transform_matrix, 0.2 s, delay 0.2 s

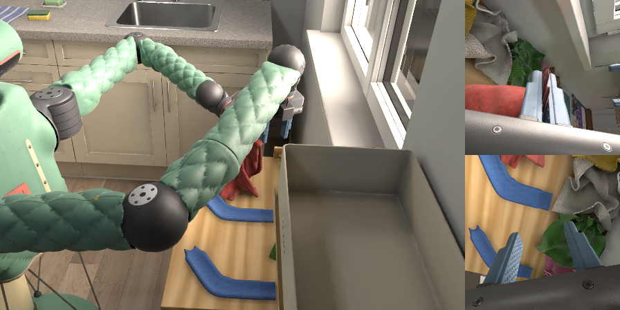R 705 294 282, -8 8 -99, 75 66 0, 50. L 644 410 199, 88 -37 -30, 4 -58 81, 4. Camera 897 -750 933, -23 79 -56, 96 29 3
right matrix: -0.658 0.749 -0.076 0.705 0.744 0.663 0.084 0.294 0.113 -0.001 -0.994 0.282; gripper: 0.050
left matrix: 0.474 0.040 0.879 0.644 0.729 -0.579 -0.366 0.410 0.494 0.814 -0.304 0.199; gripper: 0.004

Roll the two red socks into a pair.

right matrix: -0.644 0.762 -0.063 0.707 0.760 0.647 0.065 0.294 0.090 -0.006 -0.996 0.282
left matrix: 0.398 0.358 0.845 0.643 0.917 -0.147 -0.370 0.422 -0.008 0.922 -0.387 0.194; gripper: 0.000
